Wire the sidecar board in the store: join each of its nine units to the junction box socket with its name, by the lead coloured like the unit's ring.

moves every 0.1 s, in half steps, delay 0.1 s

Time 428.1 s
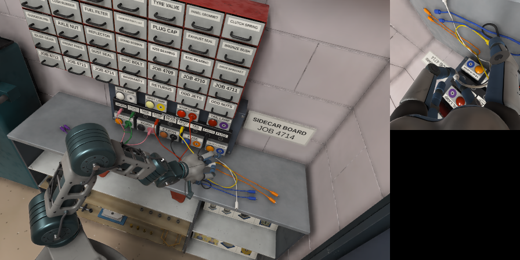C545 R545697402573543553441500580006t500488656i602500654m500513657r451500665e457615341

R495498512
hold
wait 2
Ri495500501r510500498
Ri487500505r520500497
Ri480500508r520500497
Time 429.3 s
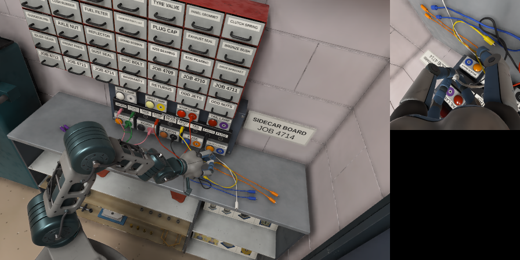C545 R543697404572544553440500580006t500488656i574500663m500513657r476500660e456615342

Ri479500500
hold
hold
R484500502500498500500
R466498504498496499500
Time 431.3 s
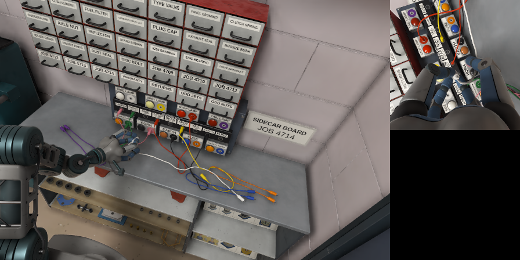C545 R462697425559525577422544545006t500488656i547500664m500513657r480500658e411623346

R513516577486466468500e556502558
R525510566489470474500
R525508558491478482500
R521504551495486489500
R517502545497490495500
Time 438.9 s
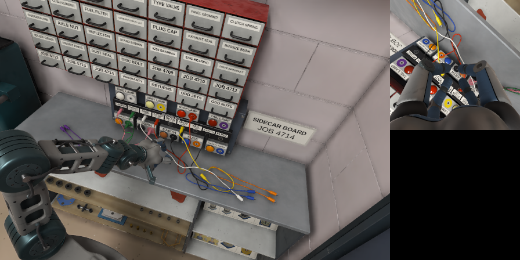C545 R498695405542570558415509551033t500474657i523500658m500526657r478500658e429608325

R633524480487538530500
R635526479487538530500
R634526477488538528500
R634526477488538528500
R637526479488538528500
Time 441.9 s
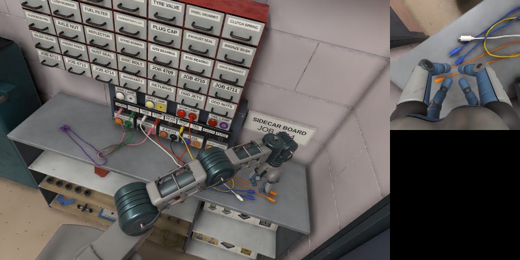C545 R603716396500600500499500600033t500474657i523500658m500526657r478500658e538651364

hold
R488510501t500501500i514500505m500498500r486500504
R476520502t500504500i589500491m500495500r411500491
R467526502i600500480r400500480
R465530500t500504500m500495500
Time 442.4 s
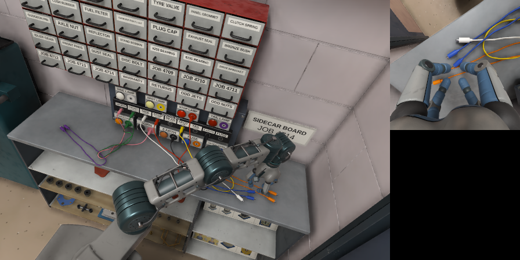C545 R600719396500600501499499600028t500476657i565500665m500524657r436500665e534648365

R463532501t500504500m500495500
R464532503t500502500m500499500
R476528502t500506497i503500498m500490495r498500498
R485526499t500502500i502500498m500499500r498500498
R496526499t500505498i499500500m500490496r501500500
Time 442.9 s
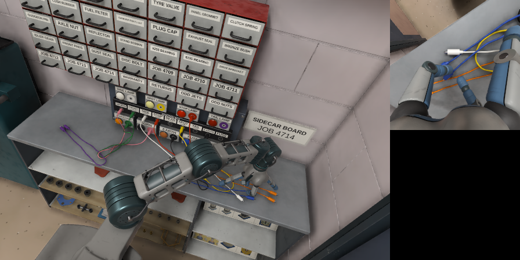C545 R592726396500600501499499600018t500481657i623500639m500518657r377500639e528646367

R502522500t500510495i496500503m500484491r505500505
R510514500t500514492i493500506m500478487r507500506
R516506500t500496503i502500498m500508504r498500498
R521502501t500492506i504500497m500514508
R523500501t500490506m500517508
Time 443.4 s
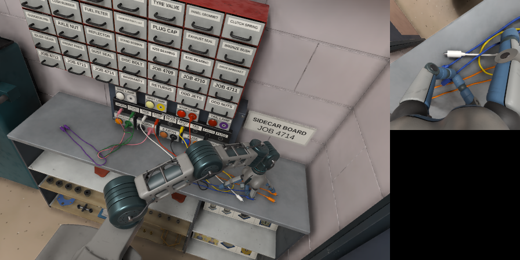C545 R594731396500600500499500600002t500487654i620500641m500508653r380500642e531649367

R522498499500502500500t500496502m500508503
R520502499t500499500m500502501
R513506501t500501499m500499499
R504510499
R500510500m500499500
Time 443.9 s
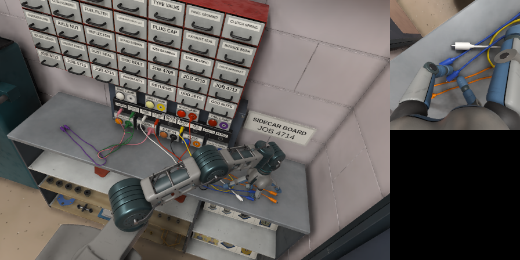C545 R598731396500600500500500600018t500482658i624500638m500518658r376500638e534652366

R500510500
hold
hold
Rt500504500m500495500
hold
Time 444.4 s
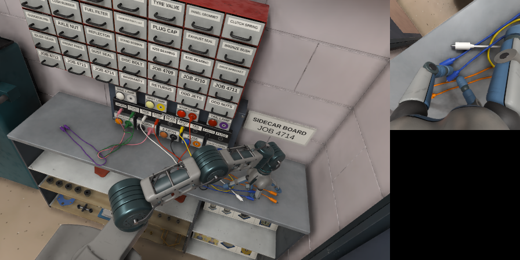C545 R599731397500600500500500600016t500482657i624500638m500518657r376500638e534652366

Rt500504500
Rt500501500m500499500
Rt500505498i499500501m500492496r501500502
Rt500510495i495500504m500485492r504500504
Rt500512494i493500506m500481490r507500506
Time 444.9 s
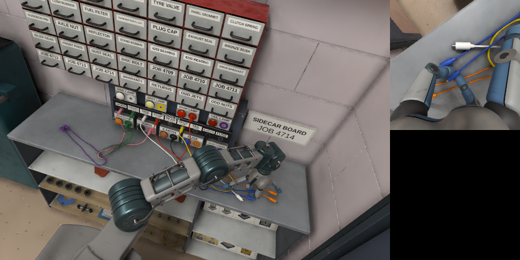C545 R599731396500600500500500600009t500486657i624500638m500514657r376500638e534652366

Ri493500506
Ri493500505r507500505
Ri493500505r507500505
Ri493500505r507500505
Ri493500505r507500505
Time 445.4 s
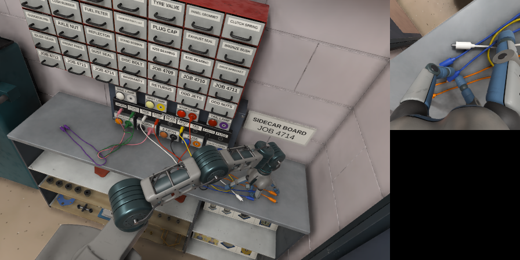C545 R599731397500600500500500600008t500486657i614500646m500513657r385500645e534652366

R500500500i493500505r507500505
Ri493500505r507500505
R500502500i493500504r507500505
Ri496500502r507500505
R500500500500500500500
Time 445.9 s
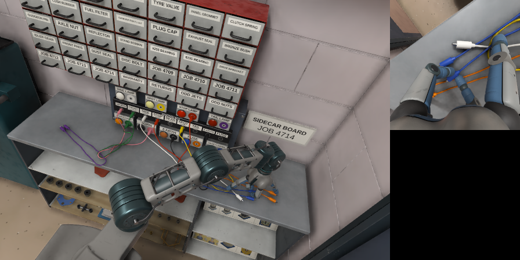C545 R599731397501600500500500600008t500486657i607500652m500513657r389500648e534652366

Ri496500502
Ri495500503r503500502
hold
Ri495500503r501500500
Rt500509495i499500501m500485491r499500499
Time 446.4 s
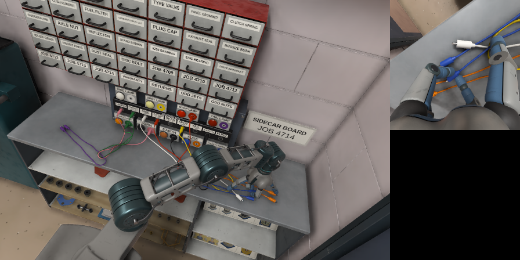C545 R599731397501600500500500600008t500486657i604500653m500513657r391500650e534652366

Rt500503498i509500494m500493496r497500498
Rt500498500i517500488m500502499r490500492
Rt500496501m500505501r490500492
Ri513500490m500505501r490500492
Rt500497500i508500493m500505501r493500494
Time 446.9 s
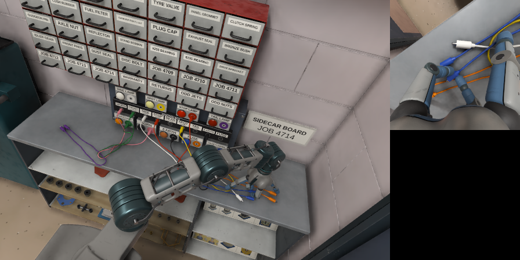C545 R599731397501600500500500600012t500484657i617500645m500515656r383500644e534652366

Rt500499500m500505501
Ri502500498
R502502500m500504501
R504502499
R506504499
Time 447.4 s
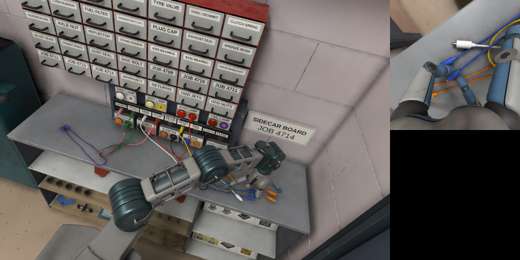C545 R599731397501600500500500600018t500482657i624500638m500518657r376500638e535652366

R504510499m500502502
R502510500
R502510500499500502500
hold
Rt500501500
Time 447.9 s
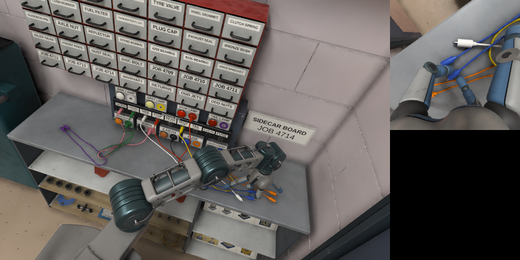C545 R600731397500600501500499600017t500482657i624500638m500518657r376500638e535653366

Rm500502502
Rt500505500m500497501
Rm500496501
Rt500505500m500501500
Rt500501500m500499500
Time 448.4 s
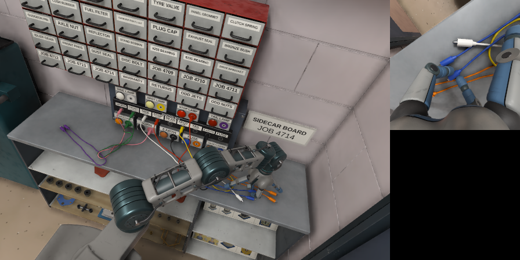C545 R600731397500600501500499600011t500486657i624500638m500516657r376500638e536653366

Rt500505497i498500502m500491496r501500501
R500510500t500508495i493500506m500484492r505500504
Rt500511494m500480490r507500506
Ri493500506r507500506
Ri493500505m500482491r507500505
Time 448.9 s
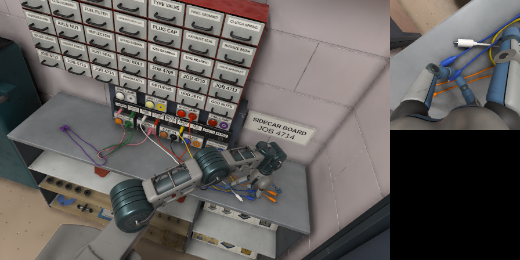C545 R600731397500600500500500600007t500488656i618500643m500514656r381500642e536653366

Ri493500505r507500505
Ri493500505r507500505
Ri493500505r507500505
Ri493500505r507500505
hold
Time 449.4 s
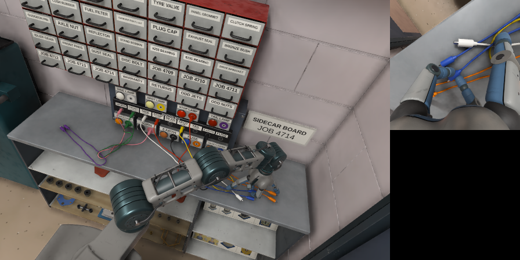C545 R600731397500600500500500600007t500487656i611500649m500514657r387500647e536653366

Rr507500505
Ri498500501
Rr505500503
Rr502500502
Ri496500502
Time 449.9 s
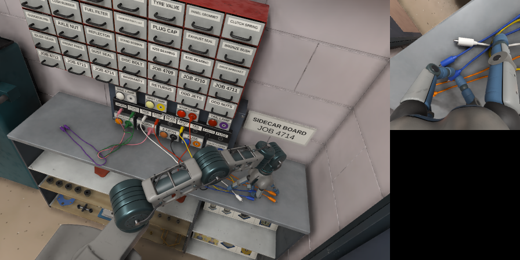C545 R600731397501600500500500600007t500487656i609500650m500514657r389500649e535653366

Ri495500503r504500503
Ri494500503r503500502
Ri494500504
hold
Ri494500503
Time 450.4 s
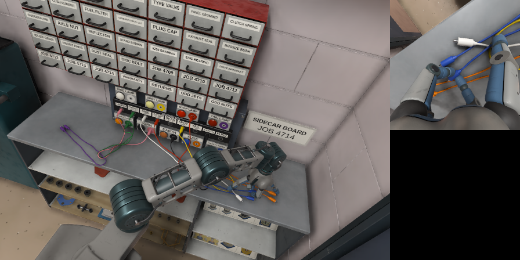C545 R600731397501600500500500600007t500487656i607500651m500514657r389500649e535653366

Ri497500501
hold
Ri495500503
Ri493500504
R500506498
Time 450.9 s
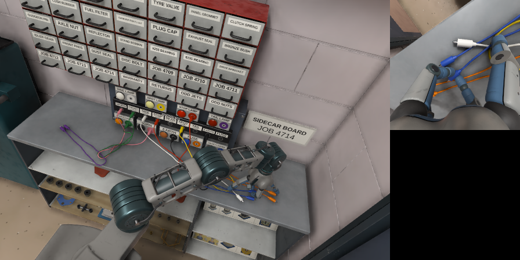C545 R600731397501600500500500600007t500487656i606500651m500514657r389500649e535653366

R500496498
R499482496500498502500
R502470485500492500500
R509462471500482500500
R519462452500470500500
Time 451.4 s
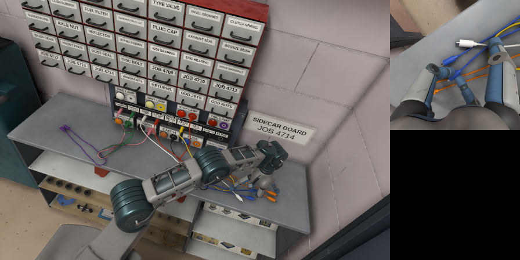C545 R600728395500600500497500600007t500487656i600500655m500514657r391500650e535651365

R529466435500460500500
R538484429498454500500
R545506431498456500500
R542520444500464500500
R533522457500474500500
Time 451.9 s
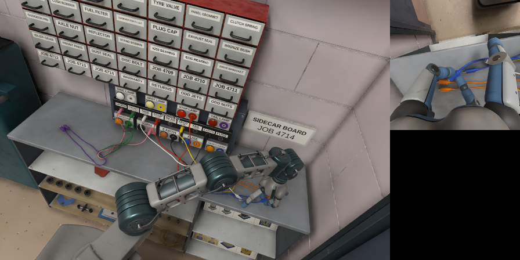C545 R609722379500600500463500593007t500487656i600500655m500514657r391500650e541648356

R518524473500484500500i498500500m500483490
R508530482500492500500
R501528487
R500522492
R499514496
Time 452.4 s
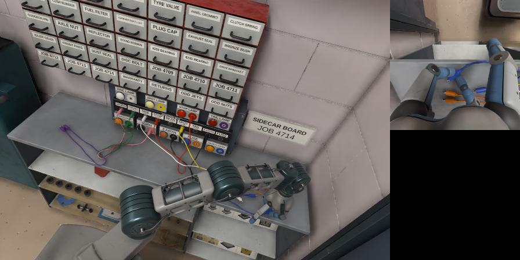C545 R613729372500600500450500586007t500487657i598500655m500514657r391500650e545652352

hold
hold
hold
R498500499508500484500t500509495i500500501m500485492e463476501
R495500497519500467500t500507497m500488494
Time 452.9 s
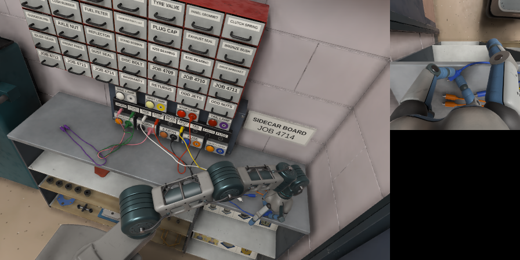C545 R614731371501600501450500587007t500487657i597500655m500513657r391500650e545652352

R489498497521500462500t500506497m500491495
R493500496521500462500t500505498m500492496
R495500495521500462500t500505498i501500499m500493497r499500499
R493502498523500459500t500504498i503500498m500494497r498500499
R495504497523500459500i505500497m500495497r497500498
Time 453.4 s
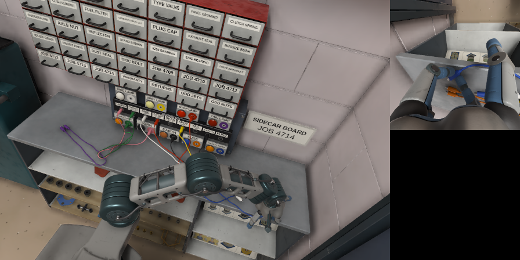C545 R613731371539589523450500586008t500487657i598500655m500514657r390500650e524640348

R495504497521500462500t500503498i506500497r496500497
R495506497521500462500i506500497m500495498
R497508497521500462500t500503499i506500497r497500498
R497510497521500462500i505500497m500496498r497500498
R497512497523500461500i504500497
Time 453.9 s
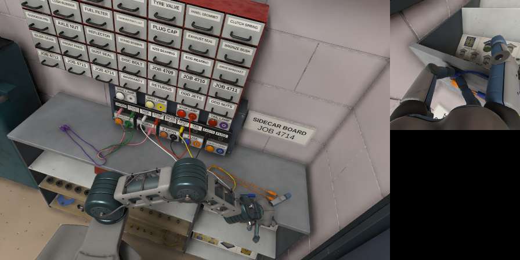C545 R612732371564567537449500586008t500487657i606500652m500514657r386500647e517640342

R498512499523500461500t500502499i503500498e500558467
R498514499521500462500i503500498r499500499
R498516499521500462500r499500499
R500518498522500464500
R500516498513500476500m500496499
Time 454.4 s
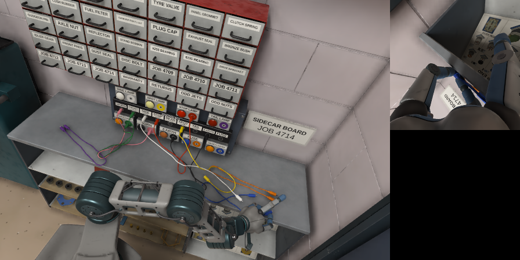C545 R612733371583528548450500587009t500487657i610500649m500515657r384500645e518660333

R500512500504500491500
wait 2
Rt500505497i502500499m500490495r499500499
Rt500515492i501500499m500476486
Rt500525483i498500501m500462471r501500500
Rt500529478i493500504m500456462r503500503
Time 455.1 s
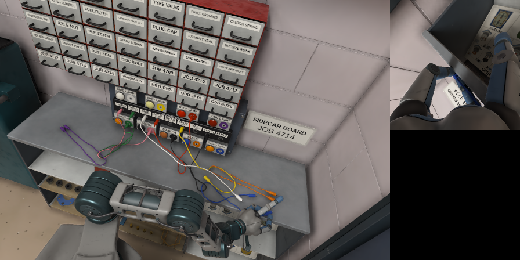C545 R612733371584523548450500587009t500487656i611500648m500515657r383500645e518663332

Rt500529479i493500504r505500504
Rt500528480i494500504r507500505
Rt500526483i495500503r501500500
Rr509500506
Rr506500503
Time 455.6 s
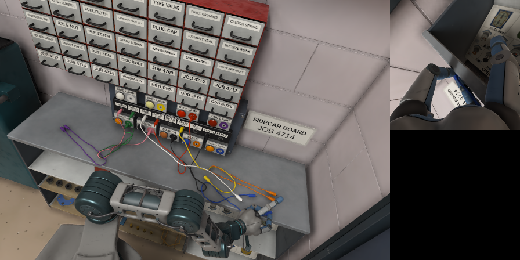C545 R612733370584523548450500587006t500489656i604500653m500514657r390500649e519664332

Rr519500510
Rr519500509
Rr520500508
Rr520500507
Rr521500506
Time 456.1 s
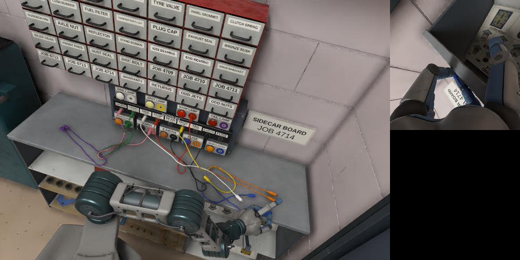C545 R612733370584523548450500587006t500488656i602500654m500514657r412500660e519663332

Rr521500505
Rr521500503
Rr521500502
hold
hold
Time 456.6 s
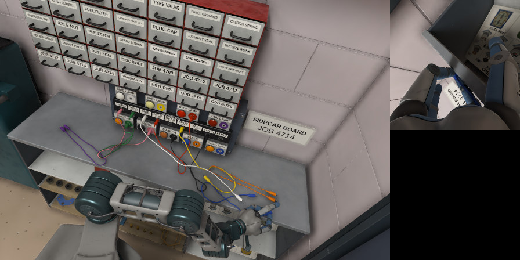C545 R612733370584523548450500587006t500488656i602500654m500514657r439500666e519663332

R500494498
R499482494
R500466490499500502500
R498458484499500504500
R495440479498500507500
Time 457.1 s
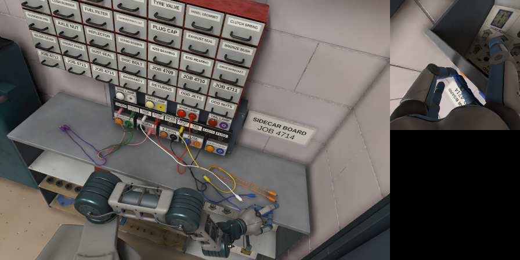C545 R611730369584525548450500587006t500488656i602500654m500514657r448500667e517659331

R493424473496502507500
R496408484494502510500
R499400504493502512500
R493406531493504512500
R481422556493504512500
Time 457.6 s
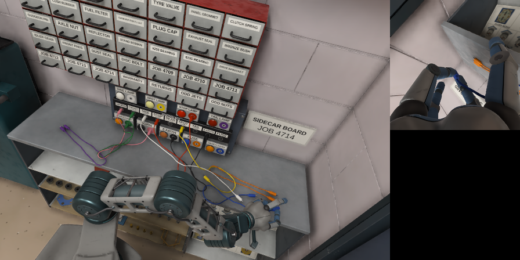C545 R610709365583533546452500588006t500488656i602500654m500514657r448500667e508639333

R469452576494502510500
R461478584496502507500
R463494575498502507500
R470496561497502505500
R481498540
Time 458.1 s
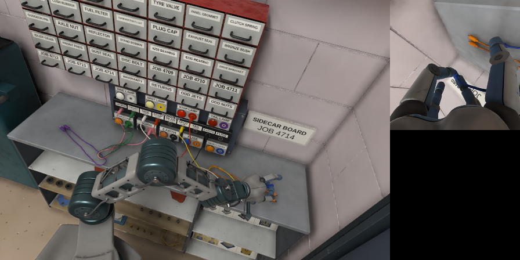C545 R601697385580542542454500589006t500488656i602500654m500514657r448500667e493625347

R488498526499500502500
R495498512
hold
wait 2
Ri496500501r504500499
Ri487500505r520500498
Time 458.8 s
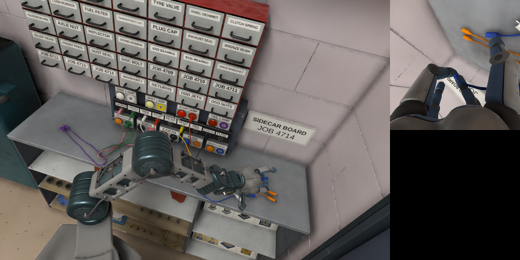C545 R599697389580544541454500589006t500488656i602500654m500514657r448500667e492625349

R500500500i480500508
Ri480500507r518500497
Ri480500506r511500497
Ri479500504r507500497
Ri479500503r506500497
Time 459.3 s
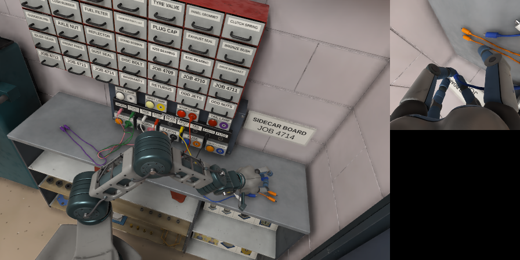C545 R599697389580544541454500589006t500488656i577500662m500514657r470500663e492625349

Ri479500502r506500497
Ri479500501r506500497
hold
hold
R484500502500500498500
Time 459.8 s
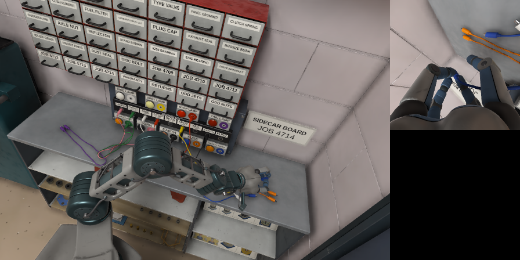C545 R599697389580544541454500589006t500488656i549500665m500514657r478500659e492625349

R463500507499498496500
R433498512497494495500
R411496516496490493500
R387496520496488491500
R372496523495488489500
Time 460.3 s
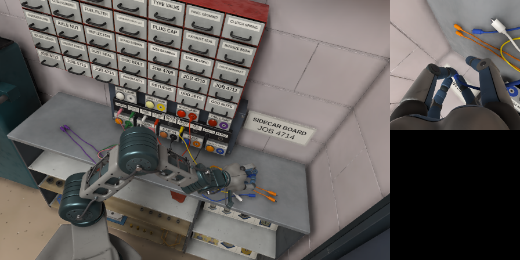C545 R583696392580541545450504586006t500488656i547500665m500514657r478500659e483621348

R366496523493488489500
R366496523493486489500
R364498525493486489500
R365498527495486487500
R366500531492484485500e425494490
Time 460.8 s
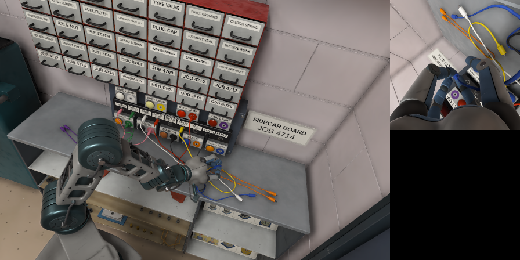C545 R546695398578535552441515579006t500488656i547500665m500514657r478500659e461615345

R369504536492480483500e425498488
R370504540491478482500e430506492
R371508544491478482500e434510506
R371508546489478480500e430520515
R376508549488476478500e429532522
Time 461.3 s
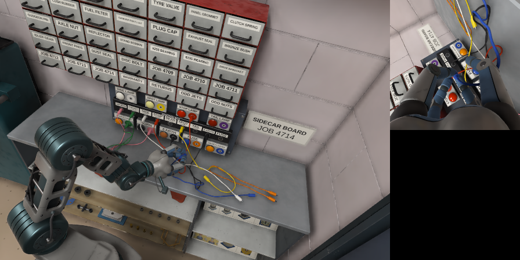C545 R508697409571527565429533563006t500488656i547500665m500514657r478500659e438616344

R393504559487470474500e451528527
R418510568485464473500e480518530
R460514561486468477500e519502526
R493512545489474482500e548498505
R510508541490478484500e552508479
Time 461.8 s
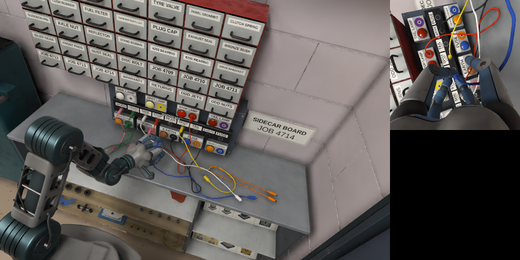C545 R490699423557522579425553539006t500488656i547500665m500514657r478500659e433619349

R512500538492478483500e544522469
R511504547490474484500e546534470
R517502553487472482500
R520504555490476484500
R515502552493482489500
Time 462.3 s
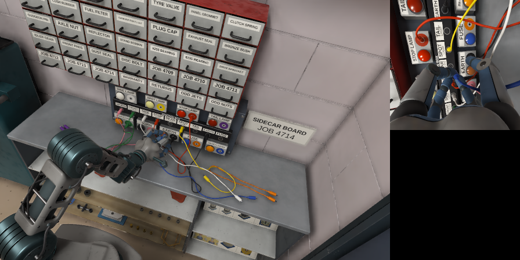C545 R493701436543522587429568518006t500488656i547500665m500514657r478500659e445625345

R516500548
R516498548500496498500
R512500542
R510498531
R506498517
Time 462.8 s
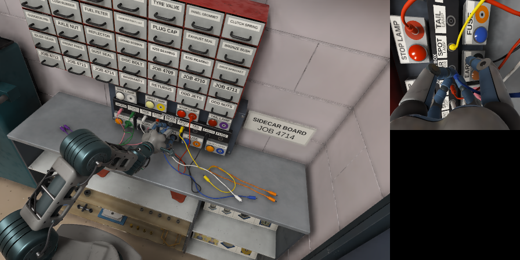C545 R496701448539522590430571512006t500488656i547500665m500514657r478500659e449630350

hold
hold
hold
R504500507
R503500514500500502500
R504500516
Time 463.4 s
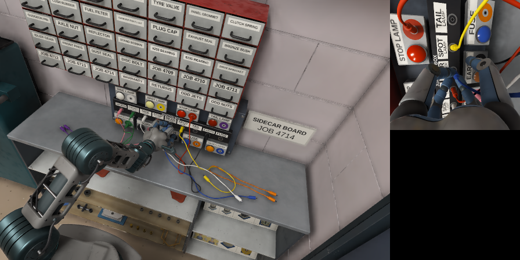C545 R497701450538522590430571512006t500488656i547500665m500514657r478500659e449631352

R503500514
R503498512
hold
hold
R503500505
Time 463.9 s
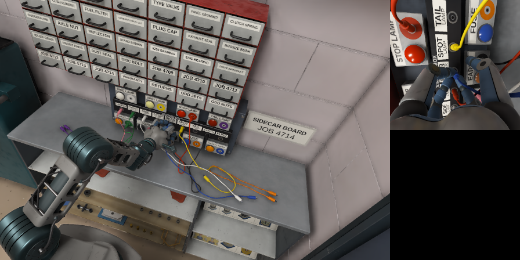C545 R497701452538523590430570512006t500488656i547500665m500514657r478500659e449632354

Ri502500498r510500498
Ri480500496r518500491
Rr518500491
Ri480500496r517500490
Ri481500494m500470480r517500490
Ri481500493
